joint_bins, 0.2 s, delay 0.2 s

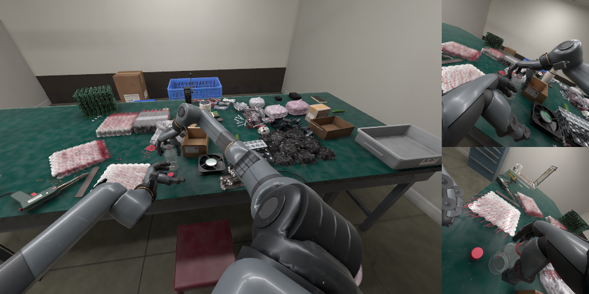R joints 32 49 4 53 -111 74 127, 648 -443 837, 0 1 -100, 87 50 1, 65, tips 17 6 124, 27 88 125, 6 88 125, -13 40 67. L joints 69 9 -70 73 -149 25 -69, 504 -342 874, -14 -87 -48, -99 16 -1, 80, tips 17 1 123, 28 -94 125, 6 -95 125, -17 -95 121. Torso joints 568. Camera 100 -71 1337, 46 -65 -60, -82 -58 0

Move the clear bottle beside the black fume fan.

128 128 128 128 128 128 128 115 128 135 128 128 120 128 128 121 128 128 128 128 128 128 128 128 128 128 128 212 128 128 128 128 128 128 128 128 128 128 128 128 128
